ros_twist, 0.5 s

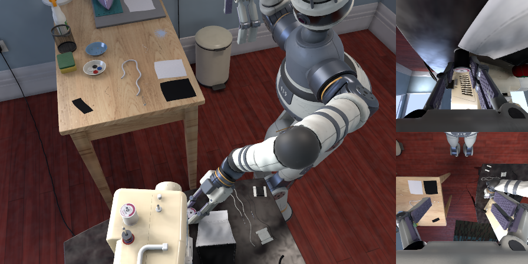R 281 4 497, 0 0 -100, 0 100 0, 120. L 479 249 41, 69 17 -71, -25 97 0, 33. Camera 582 674 984, -18 -60 -78, -96 29 0

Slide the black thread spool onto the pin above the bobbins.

right_twist: {linear: {x: 0.000, y: 0.000, z: 0.000}, angular: {x: 0.00, y: 0.00, z: 0.00}}
right_gripper: {position: 0.120}
left_twist: {linear: {x: -0.033, y: -0.029, z: 0.119}, angular: {x: 0.00, y: 0.00, z: 0.00}}
left_gripper: {position: 0.027}
